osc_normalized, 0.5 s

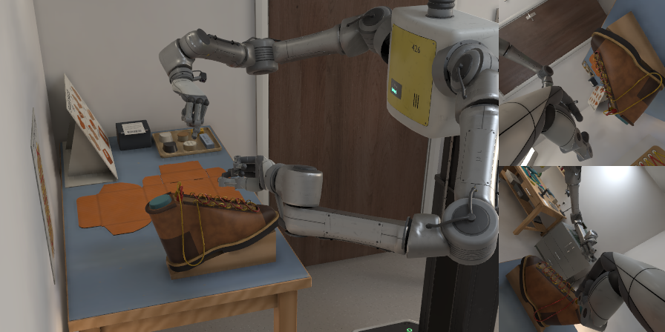R 664 -135 321, 20 33 -92, -30 91 26, 0, tips 22 47 87, 19 52 134, 7 47 81, -10 43 72. L 651 120 308, 88 -47 -10, 48 87 12, 11, tips 17 -31 122, 18 -70 124, 7 -47 80, -11 -44 72. Base. Camera 941 1406 935, -24 -88 -41, -96 27 -2

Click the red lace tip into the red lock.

done
